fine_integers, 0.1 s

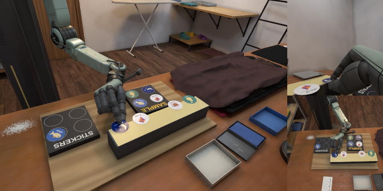R 396 -469 84, 31 -81 -50, -50 -59 63, 0, tips 20 46 150, 22 67 151, 8 53 89, -14 49 80. Base. Camera 430 -871 457, 7 81 -58, 100 -5 6
39572,-46881,8422,21292,-4061,6644,0,1957,4565,14965,2173,6716,15130,800,5263,8949,-1355,4877,7960,0,0,0

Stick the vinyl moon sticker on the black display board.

39525,-46884,8443,21293,-4068,6649,0,2001,5431,14607,2326,5848,14771,800,5263,8699,-1355,4877,7710,4,0,5
